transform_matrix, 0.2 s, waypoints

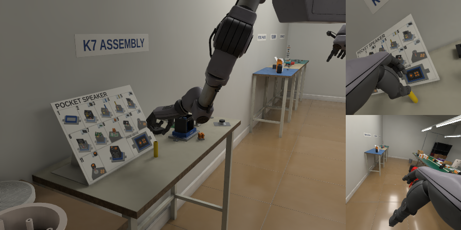R 500 -596 354, 49 1 -87, 38 -90 20, 96, tips 15 -12 123, 26 105 124, 5 106 125, -16 106 122, -40 102 103. L 175 554 114, 29 22 -93, -46 -83 -33, 32, tips 14 -23 124, 23 -71 125, 5 -70 125, -11 -40 66, -27 -38 59. Base. Camera -911 817 491, 92 -28 -27, -29 -96 0
right matrix: 0.784 0.378 0.492 0.500 0.427 -0.904 0.015 -0.596 0.450 0.198 -0.871 0.354; gripper: 0.096; thumb: 0.015 -0.012 0.123; index: 0.026 0.105 0.124; middle: 0.005 0.106 0.125; ring: -0.016 0.106 0.122; little: -0.040 0.102 0.103
left matrix: 0.842 -0.456 0.290 0.175 -0.521 -0.826 0.215 0.554 0.141 -0.332 -0.933 0.114; gripper: 0.032; thumb: 0.014 -0.023 0.124; index: 0.023 -0.071 0.125; middle: 0.005 -0.070 0.125; ring: -0.011 -0.040 0.066; little: -0.027 -0.038 0.059
base: 0.000 0.000 0.000

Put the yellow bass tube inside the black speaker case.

right matrix: 0.784 0.377 0.492 0.500 0.427 -0.904 0.014 -0.597 0.450 0.200 -0.870 0.354
left matrix: 0.853 -0.437 0.286 0.161 -0.503 -0.834 0.227 0.567 0.139 -0.337 -0.931 0.098
